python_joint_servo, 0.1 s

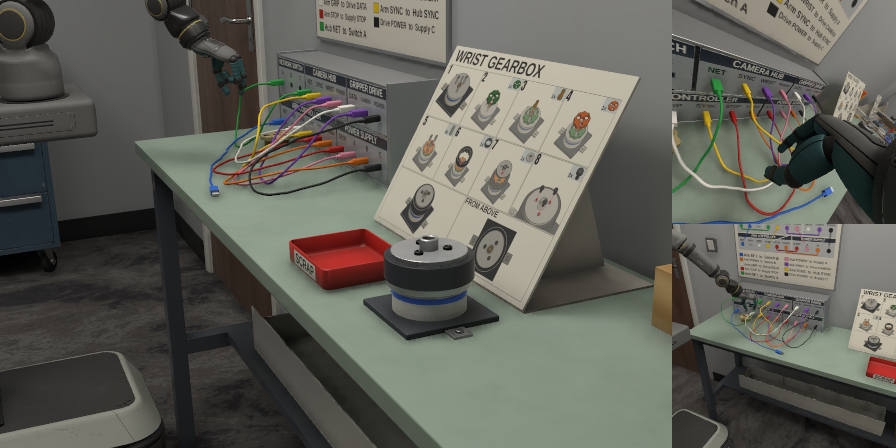R joints 31 15 -9 123 20 1 2, 427 -276 951, 20 8 -98, 56 -82 5, 13, tips 13 21 105, 13 58 106, 5 37 62. Torso joints 567. Base. Camera -54 -2040 1224, 35 89 -30, 93 -37 -4
arm.servo_j([0.534, 0.260, -0.155, 2.143, 0.342, 0.020, 0.029])
arm.gripper.move(0.013)
arm.move_thumb(0.013, 0.021, 0.105)
arm.move_index(0.013, 0.058, 0.106)
arm.move_middle(0.005, 0.037, 0.062)
torso.move(0.567)
base.move(0.000, 0.000, 0.000)

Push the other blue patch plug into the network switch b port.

arm.servo_j([0.945, 0.269, 0.168, 2.122, 0.280, 0.048, -0.128])
